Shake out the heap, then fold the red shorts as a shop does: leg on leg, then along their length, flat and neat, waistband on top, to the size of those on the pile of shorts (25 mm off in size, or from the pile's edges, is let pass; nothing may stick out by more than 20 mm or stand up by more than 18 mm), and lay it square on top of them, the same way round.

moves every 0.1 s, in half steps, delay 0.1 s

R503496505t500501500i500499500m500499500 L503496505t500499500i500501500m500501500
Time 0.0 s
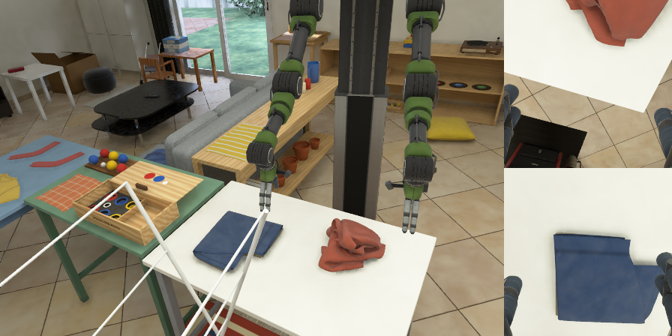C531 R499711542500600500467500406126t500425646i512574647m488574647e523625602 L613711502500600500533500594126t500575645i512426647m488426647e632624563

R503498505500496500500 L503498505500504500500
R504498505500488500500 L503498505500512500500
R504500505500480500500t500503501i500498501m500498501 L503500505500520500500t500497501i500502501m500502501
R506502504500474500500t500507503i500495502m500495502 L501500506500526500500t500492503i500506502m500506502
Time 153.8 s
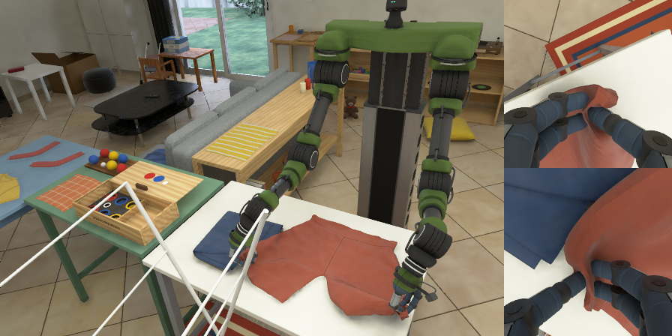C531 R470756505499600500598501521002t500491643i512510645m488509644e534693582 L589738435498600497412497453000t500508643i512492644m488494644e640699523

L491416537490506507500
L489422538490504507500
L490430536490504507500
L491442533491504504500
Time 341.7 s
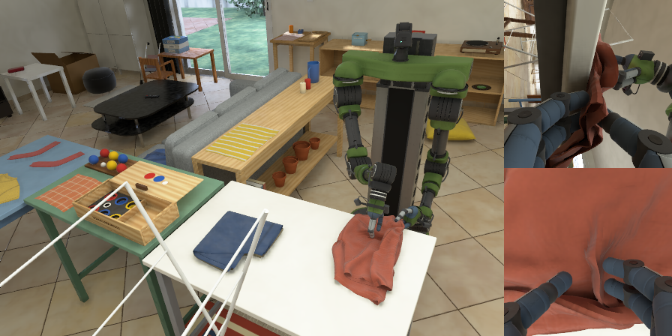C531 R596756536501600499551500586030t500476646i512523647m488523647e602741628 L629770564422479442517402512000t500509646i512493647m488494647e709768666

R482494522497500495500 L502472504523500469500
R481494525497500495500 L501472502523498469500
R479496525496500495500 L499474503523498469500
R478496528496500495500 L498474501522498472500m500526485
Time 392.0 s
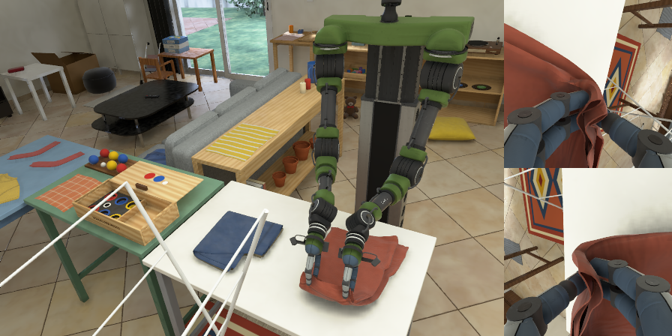C531 R525743468478582447530557576000t500494646i512510648m488511648e560696595 L551743452474578442468437429000t500508645i512492647m488494647e630706561

R489454492496502502500 L487452482
R489452492496502502500 L487454482496502502500
R489452492496502502500 L489454481496502502500
R491454491496502502500 L489454481497502504500
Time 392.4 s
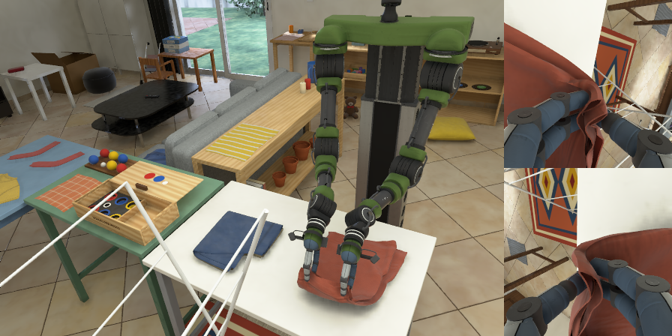C531 R524736466477581446531559575000t500494646i512510648m488511648e560695595 L549736449473577442467436431000t500508645i512492647m488494647e629704559

R492456493 L490456483496502502500
R492460493496502502500 L491460485496502502500
R491464495 L491464486496502502500
R492470497 L492468488
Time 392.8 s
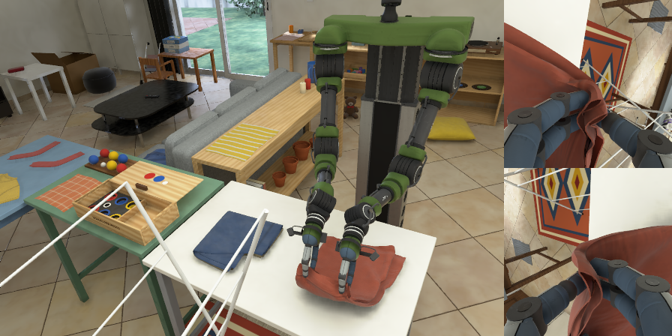C531 R522729464476580444531561573000t500494646i512510648m488511648e559693593 L547729446471575441467434432000t500508645i512492647m488494647e627701556

R495474498498500501500 L494474492498502501500
R496480500 L497482495
L499488498
hold
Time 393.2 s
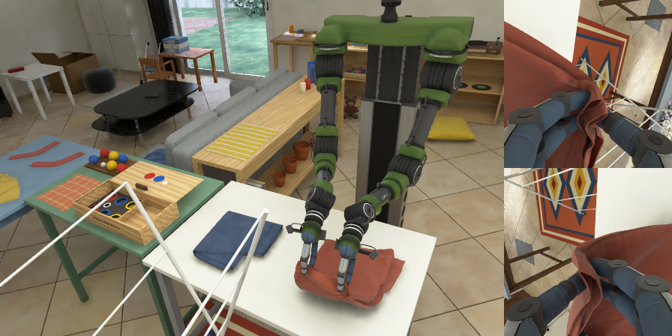C531 R522726463476579444531561573000t500494646i512510648m488511648e559693593 L546726445470575441467433433000t500508645i512492647m488494647e626700555

hold
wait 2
R504492509 L506492508
R508486516 L511484515
R513478523 L516478521
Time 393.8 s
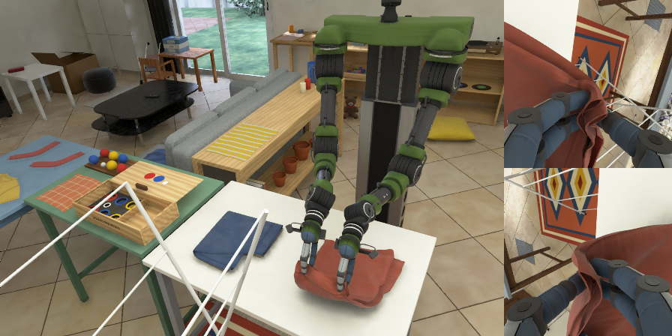C531 R522725463476579444531561573000t500494646i512510648m488511648e559693593 L546726445470575441467433433000t500508645i512492647m488494647e626701555

R515474528 L520472528
R519470535 L524468533
R520468539 L527466538
R525468544 L528464542
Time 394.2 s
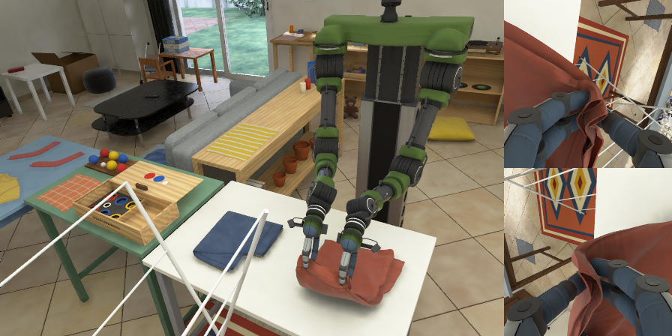C531 R524722467476579444531561573000t500494646i512510648m488511648e560696596 L548722448470575441467433433000t500508645i512492647m488494647e628703558

R526466545 L532464545
R529466548 L534464548
R530466550498502501500 L534466550497498499500
R531470552 L536468554
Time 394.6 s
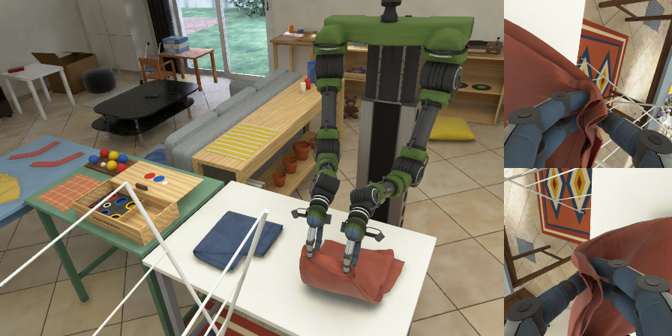C531 R528717474476579444531561573000t500494646i512510648m488511648e563702602 L553717455470575441467433433000t500508645i512492647m488494647e633708564

R532472554 L536470554
R532472554 L537472556
R532474554 L536474554500500500500
R531478552 L536476554
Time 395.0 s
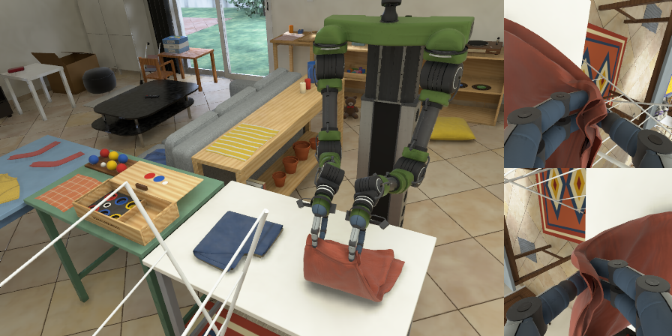C531 R533712481475578443532562572000t500494646i512510648m488511648e565706608 L558712463470574440467433434000t500508645i512492647m488494647e637712569

R530480550 L534478550
R528484546 L534484548
R527484543 L529486544
R522488538 L527488538
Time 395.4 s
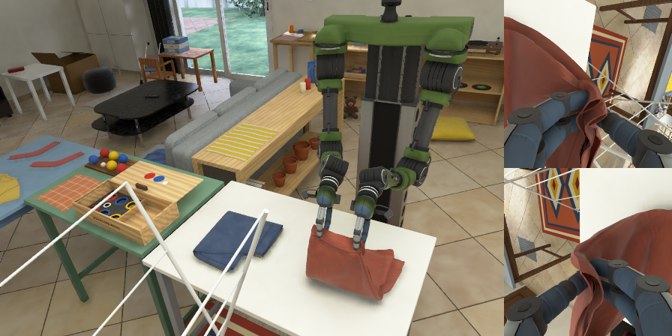C531 R537710487475578443532562572000t500494646i512510648m488511648e567709612 L563709470470574440467433434000t500508645i512492647m488494647e640714573

R517490532 L522490532
R513494523 L517494523
R506496513 L510496513
hold
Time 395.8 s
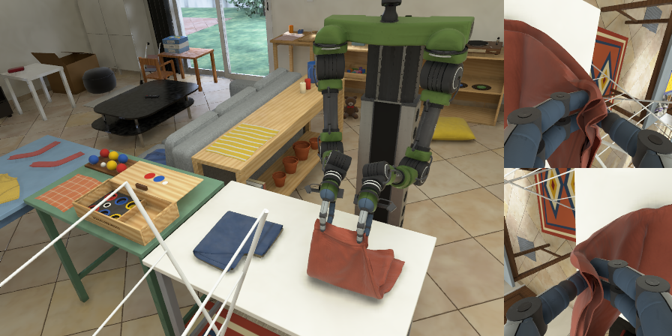C531 R541708492475578443532562572000t500494646i512510648m488511648e568711615 L566708475470574440467433434000t500508645i512492647m488494647e643716576

hold
hold
hold
R501498506 L503498505
R504502514 L506500513
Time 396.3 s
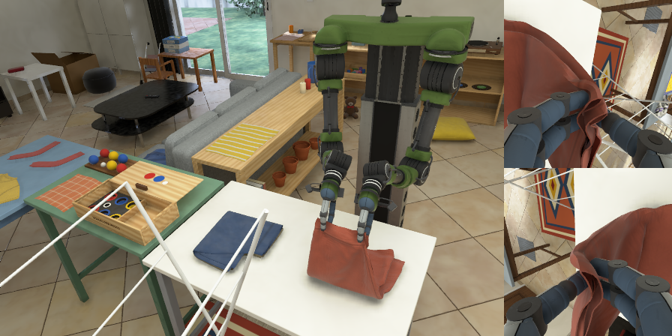C531 R541708492475578443532562572000t500494646i512510648m488511648e568711615 L567708475470574440467433434000t500508645i512492647m488494647e643716577

R507504521 L510504522
R511510532498500501500 L515508533498500501500
R514512540 L517512541496500502500
R516516548496498502500 L518516549
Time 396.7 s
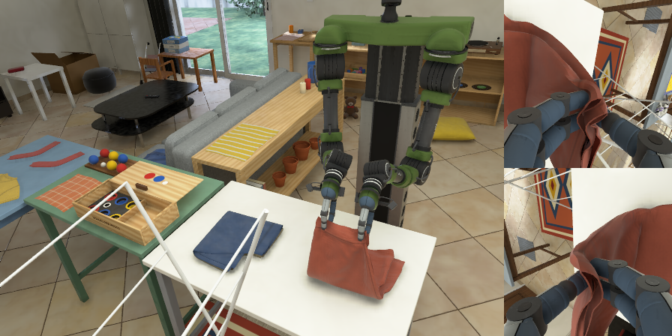C531 R542709495475578443532562572000t500494646i512510648m488511648e569712617 L568709478470574440467433434000t500508645i512492647m488494647e645717578

R518518553 L521518554496500502500
R520522557496500502500 L523522560496500500500
R521526559496500502500 L525524563496500500500
R522530561496500502500 L526528565496500500500
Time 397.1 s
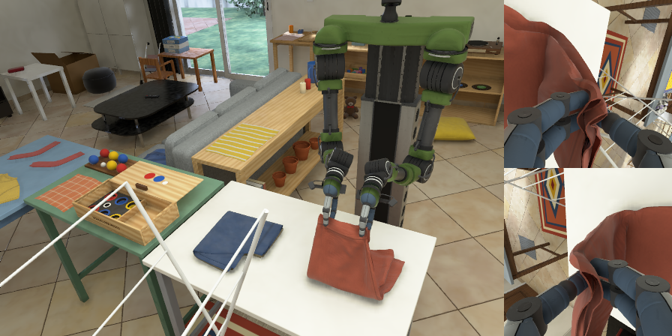C531 R545713504475577441531564570000t500494646i512510648m488511648e571716628 L571712487469572438467431436000t500508645i512492647m488494647e652720587

R523532564497500504500 L527530567495500503500
R523534564495500504500 L527534567495502503500
R522538565 L526536570495502503500
R522540565495500503500 L528540569495502503500
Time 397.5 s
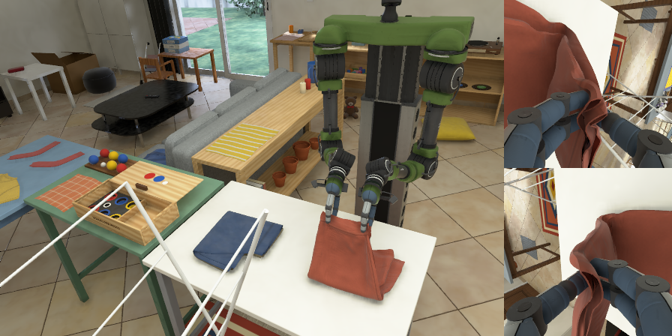C531 R549718513473575440530566569000t500494646i512510648m488511648e572720639 L575717497468570437468429438000t500508645i512492647m488494647e661722595

R522542565493500503500 L526542570493500503500
R522546562493500503500 L527546567493500503500
R522546561491500504500 L524548566491500504500
R521548559491500504500 L525550563491500504500
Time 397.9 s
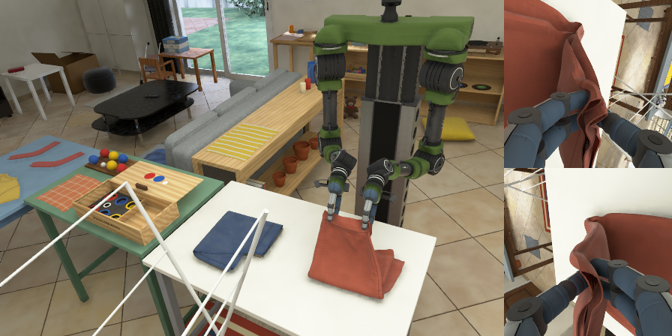C531 R552725522472572437529569567000t500494646i512510648m488511648e573721652 L579724507466567434469426440000t500508645i512492647m488494647e671722603

R520550557491498504500 L524552561491500504500
R518550553493498503500 L523552558493500503500
R517550550493500503500 L521552554493500503500
R515550546493500503500 L519550551493500503500
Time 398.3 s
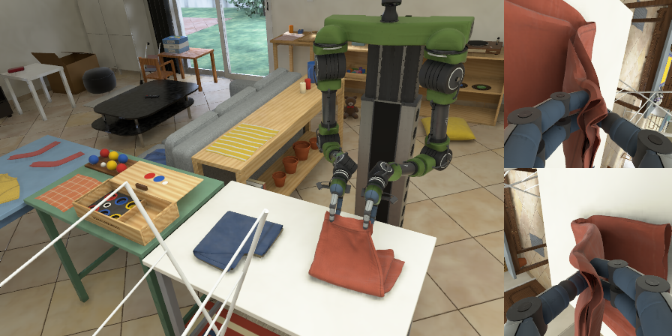C531 R555732530471569434527572564000t500494646i512510648m488510647e573722661 L582731515465564432471423443000t500508645i512492647m488494647e678721607

R515548542493500503500 L518548547493500503500
R514546540495500503500 L515544542493500503500
R512542536495500503500 L513542538495500503500
R510536531495500503500 L513536532495500503500
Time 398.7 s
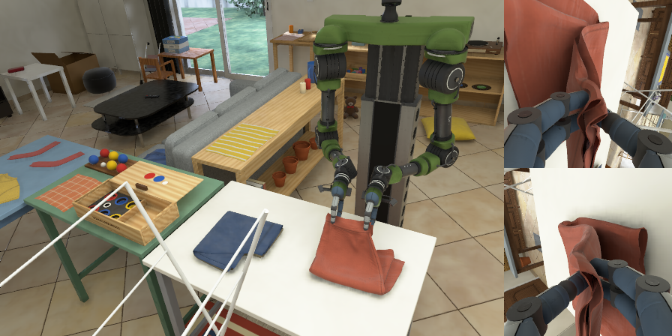C531 R557739536470567432526575561000t500494646i512510648m488510647e572721670 L584738521464561429472421446000t500508645i512492647m488494647e686719610

R509530524 L510532526
R508520516 L508520518496500502500
hold
hold
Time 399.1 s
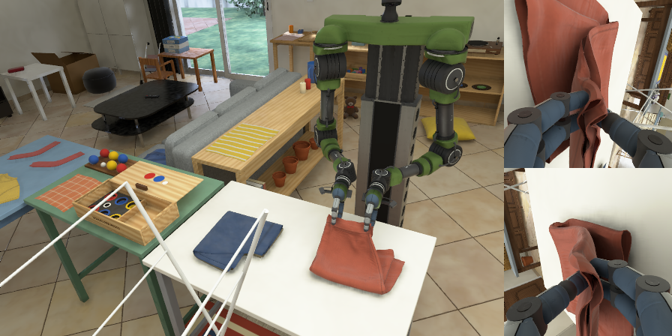C531 R558744539470565430525576560000t500494646i512510648m488510647e571720675 L586743525463559428473419448000t500508645i512493647m488494647e690718610

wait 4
R499498503
hold
R499500503 L503500501
hold
hold
hold
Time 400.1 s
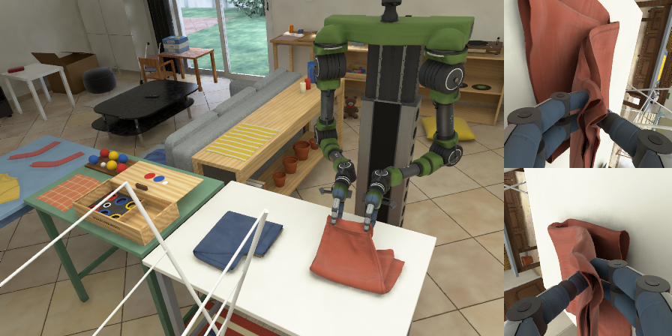C531 R558744539470565430525576560000t500494646i512510648m488510647e571720675 L586744525463559428473419448000t500508645i512493647m488494647e690718610

R497486499502500499500 L497486495504500498500
R495474494505500497500 L492474488505500497500
R490458487509500496500 L487458482509500496500
R489450485511502495500 L485448478513500494500
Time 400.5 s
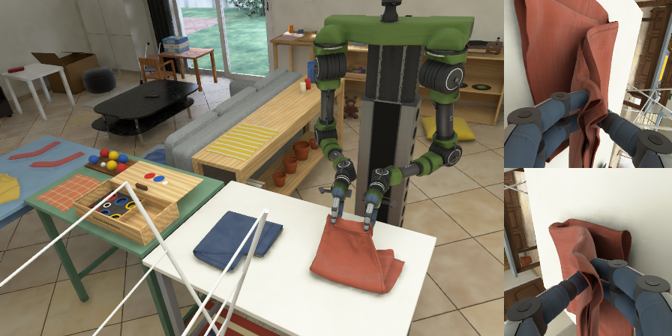C531 R558742539470566431526575561000t500494646i512510648m488510647e571720674 L585742524464560429472420446000t500508645i512493647m488494647e689718610

R488442484514502493500 L485438476514500493500
R489436485516500492500 L485432476516500492500
R492432488518500492500 L489428481516500492500
R497432493520500491500 L491426486518500492500
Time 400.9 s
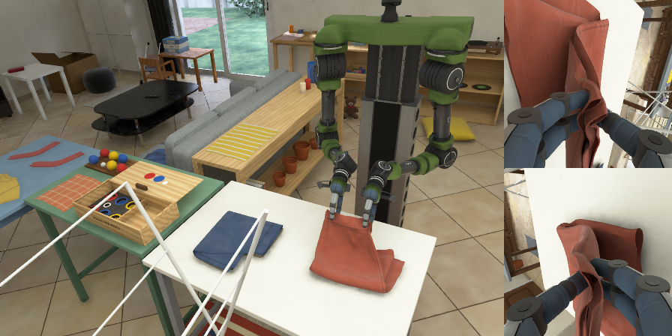C531 R556733536473573437530568567000t500494646i512510648m488510647e572721667 L583732520466568435469427439000t500508645i512492647m488494647e682720608

R499434498523500492500 L497426493521500488500
R502434504524498491500 L499428498523500487500
R506438508524498491500 L502432504523500487500
R508442512524498491500 L503436507523500487500
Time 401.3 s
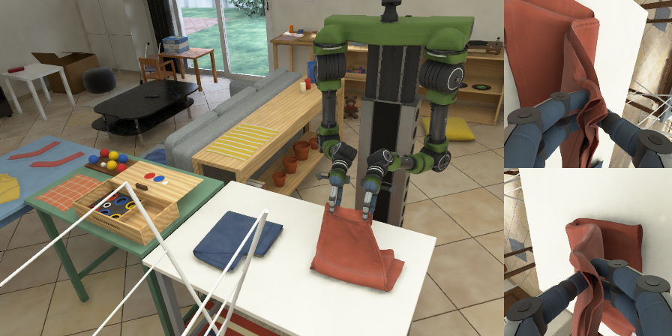C531 R556723536477581446533558574000t500494645i512510648m488511648e573722658 L582721519471577443465436432000t500508645i512492647m488494647e674721604

R509448515523498492500 L506442513521502488500
R509454515521500493500 L507446514521502488500
R510462517516500492500 L509454515518500492500
R509470515514500493500 L509462514514500493500
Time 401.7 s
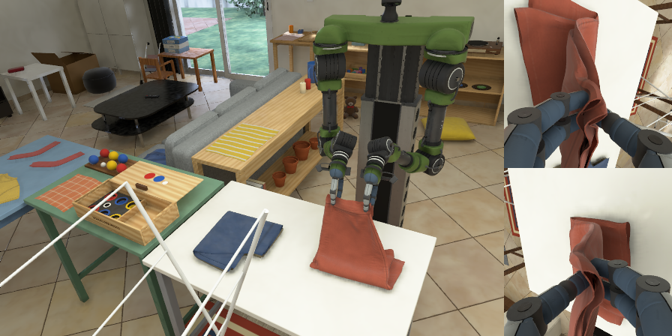C531 R557716538481588456535548580000t500495645i512510648m488511648e573721650 L583713521475584452461446425000t500508645i512492647m488494648e666722600

R508480512 L508474512
L506484508505500497500
hold
hold
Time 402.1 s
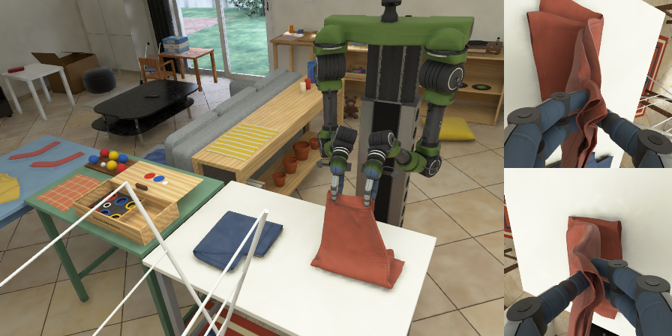C531 R558714539483590459536544582000t500495645i512510648m488511648e573721648 L584710523477586455460450423000t500508645i512492647m488494648e663722598

hold
hold
hold
R501494502 L501494502
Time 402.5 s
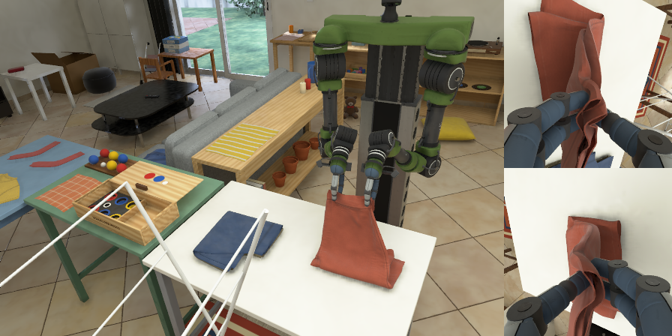C531 R558714539483590459536544582000t500495645i512510648m488511648e573721647 L584710523477587456460450423000t500508645i512492647m488494648e663722598

R502486504e499488498 L501486502e497488499
R502474504e500474500 L501474502e497474499
R502460504e500460500 L501460502e500460500
R501450502e499450498 L501448502e497450499
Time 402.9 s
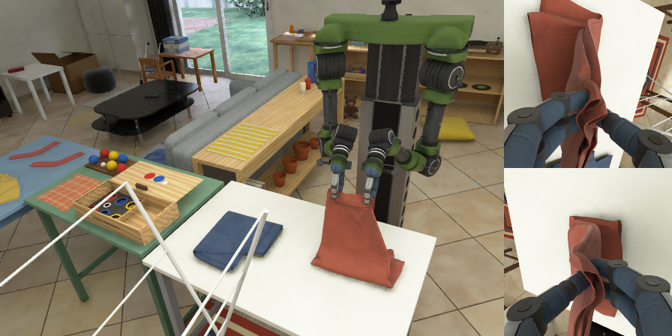C531 R558712539483590459536544582000t500495645i512510648m488511648e573720647 L584708523477587456460450423000t500508645i512492647m488494648e663720598

R499438503e499444494 L503438501e494444496
R499432503e500442491 L503432501e493442494
R499432503e500442491 L501432502e493442494
R501436502e499442494 L501434502e494442496
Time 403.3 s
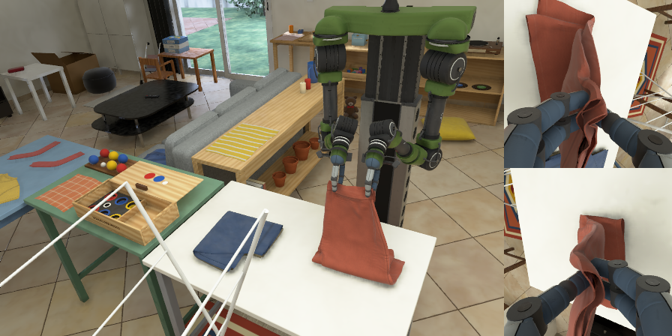C531 R558702539483590459536544582000t500495645i512510648m488511648e573712647 L584699522477587456460450423000t500508645i512492647m488494648e662713597

R501442502e499442498 L501440502e497442499
R501442502e500442500 L501440502e499442498
R502440504e500442500 L501440502e499442498
R502442504e500442500 L502442504e500442500
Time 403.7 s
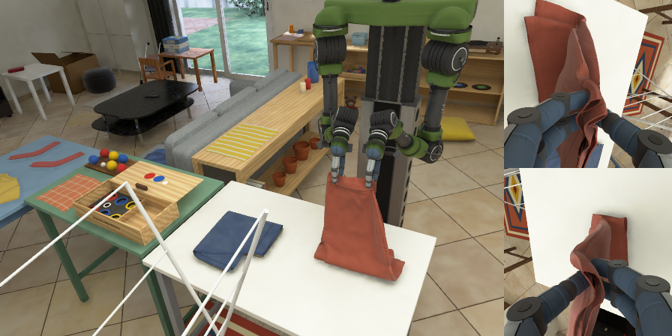C531 R558692539483590459536544582000t500495645i512510648m488511648e573701646 L584689522477587456460450423000t500508645i512492647m488494648e662702597

R502440504e499442498 L502440504e497442499
R499442503e499442498 L502442504e499442498
R499444503e500442500 L501442502e499442498
R499442503e499442498 L501440502e497442499
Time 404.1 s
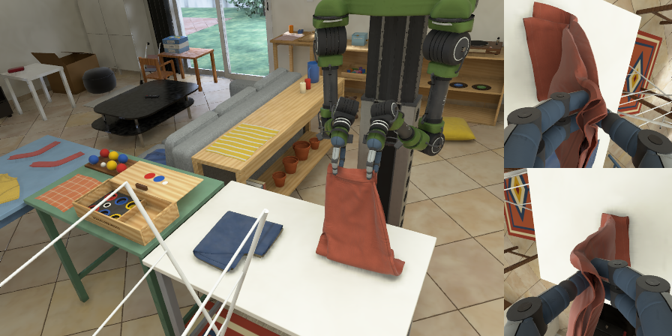C531 R558683539483590459536544582000t500495645i512510648m488511648e573692646 L584680523477587456460450423000t500508645i512492647m488494648e662693597

R501444502e500442500 L503442501e499442498
R501442502e499442498 L503440501e497442499
R501440502e499442498 L503440501e497442499
R502440504e499442498 L501440502e497442499
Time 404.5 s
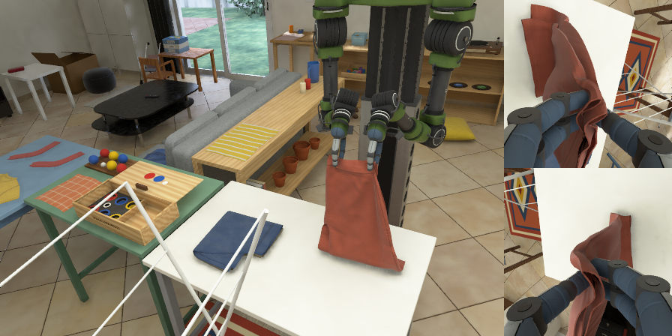C531 R558676539483590459536544582000t500495645i512510648m488511648e573685646 L584672522477587456460450423000t500508645i512492647m488494648e662686597

R502442504e500442500 L502440504e497442499
R502444504e500442500 L502442504e500442500
R499442503e500442500 L502440504e499442498
R499442503e499442498 L501440502e497442499
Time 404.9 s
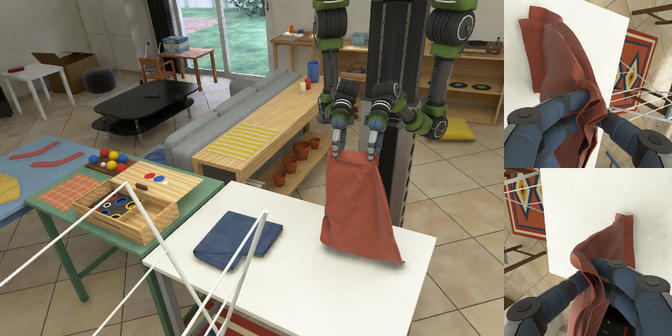C531 R558667539483590459536544582000t500495645i512510648m488511648e573677646 L584663523477587456460450423000t500508645i512492647m488494648e662677597

R499440503e499442498 L501440502e497442499
R501444502e500442500 L501444502e500442500
R502450504e500442504 L501450502e504442503
R502460504e499450507 L504460503e506448504
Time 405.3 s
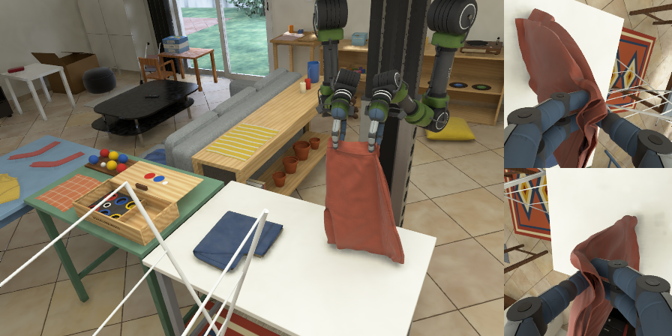C531 R558658539483590459536544582000t500495645i512510648m488511648e573668646 L584655522477587456460450423000t500508645i512492647m488494648e662668597

R502474504e501464506 L504472503e506464504
hold
hold
hold
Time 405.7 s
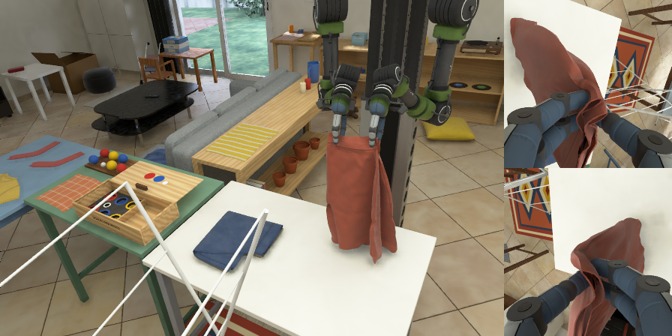C531 R558654539483590459536544582000t500495645i512510648m488511648e573661647 L584651523477587456460450423000t500508645i512492647m488494648e663662598

hold
hold
hold
hold
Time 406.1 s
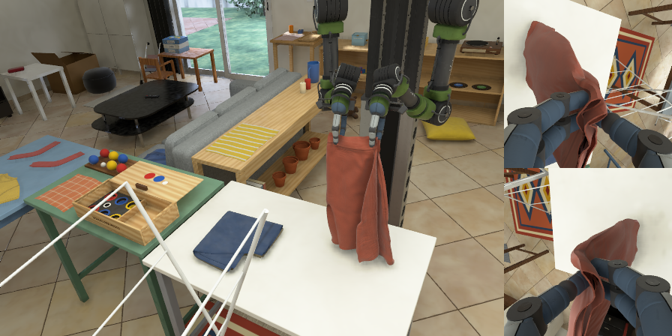C531 R558654539483590459536544582000t500495645i512510648m488511648e573661647 L584651522477587456460450423000t500508645i512492647m488494648e663662598

hold
hold
hold
hold
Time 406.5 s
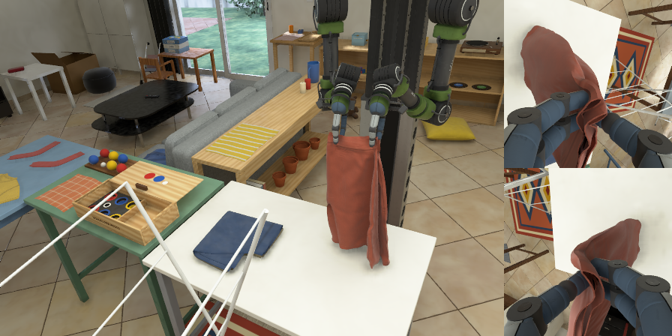C531 R558654539483590459536544582000t500495645i512510648m488511648e573661647 L584651522477587456460450423000t500508645i512492647m488494648e663662598

hold
hold
hold
hold
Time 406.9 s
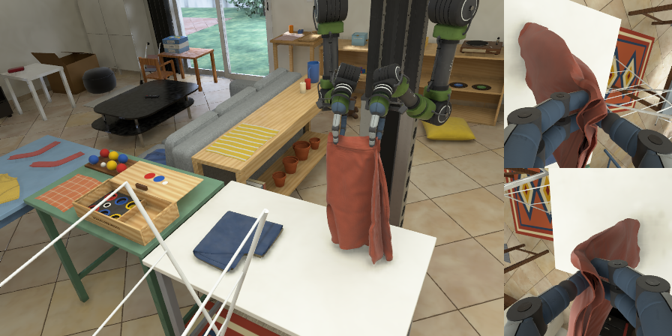C531 R558654539483590459536544582000t500495645i512510648m488511648e573661647 L584651522477587456460450423000t500508645i512492647m488494648e663662598

hold
hold
hold
hold
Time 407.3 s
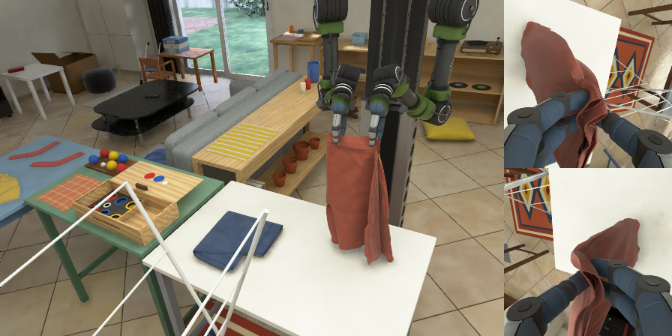C531 R558654539483590459536544582000t500495645i512510648m488511648e573661647 L584651522477587456460450423000t500508645i512492647m488494648e663662598

hold
hold
hold
hold
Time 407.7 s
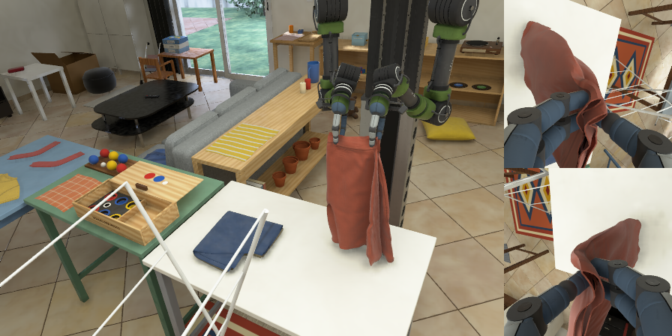C531 R558654539483590459536544582000t500495645i512510648m488511648e573661647 L584651522477587456460450423000t500508645i512492647m488494648e663662598

hold
hold
hold
hold
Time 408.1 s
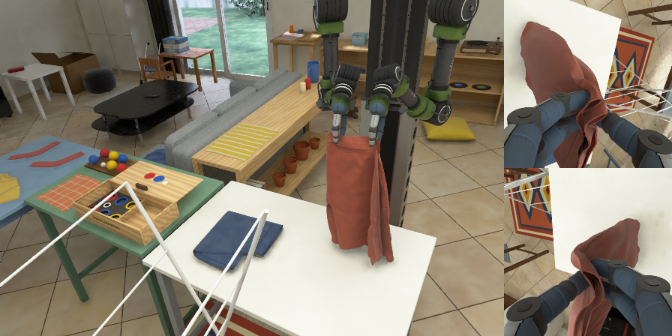C531 R558654539483590459536544582000t500495645i512510648m488511648e573661647 L584651522477587456460450423000t500508645i512492647m488494648e663662598

hold
hold
hold
hold
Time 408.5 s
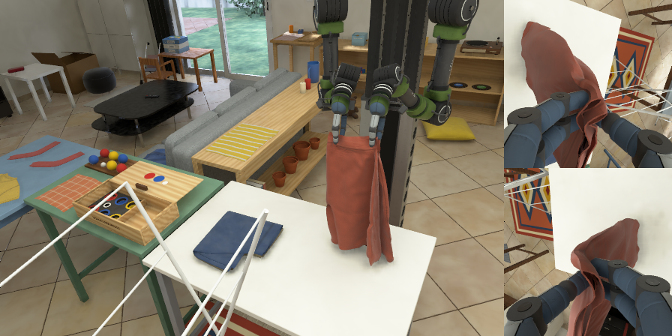C531 R558654539483590459536544582000t500495645i512510648m488511648e573661647 L584651522477587456460450423000t500508645i512492647m488494648e663662598

hold
hold
hold
hold
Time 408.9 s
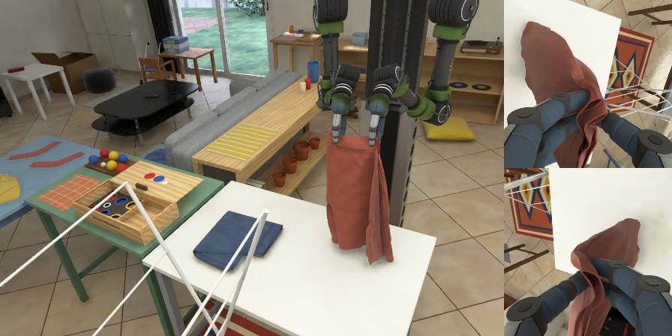C531 R558654539483590459536544582000t500495645i512510648m488511648e573661647 L584651522477587456460450423000t500508645i512492647m488494648e663662598

hold
hold
hold
hold
B494500500
